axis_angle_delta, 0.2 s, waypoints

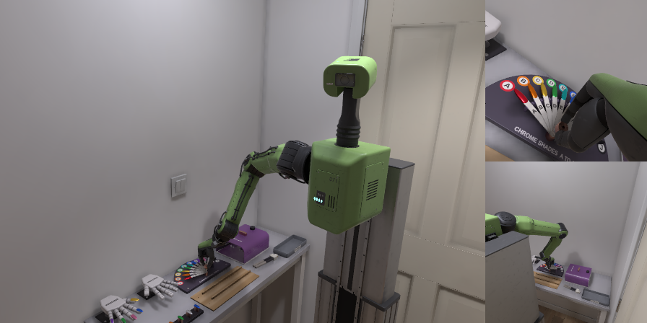R 137 -566 63, 0 0 -100, 20 -98 0, 5, tips 16 32 124, 16 60 125, 7 45 64, -10 42 58. Base. Camera 946 558 902, -64 -72 -26, -75 66 3

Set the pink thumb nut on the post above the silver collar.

position: 0.0 0.0 -0.1; gripper: 0.0; thumb: 0.0 0.5 -0.1; index: 0.0 -0.5 -0.1; middle: 0.0 0.0 0.0; ring: 0.0 -0.1 0.1
base: 0.0 0.0 0.0
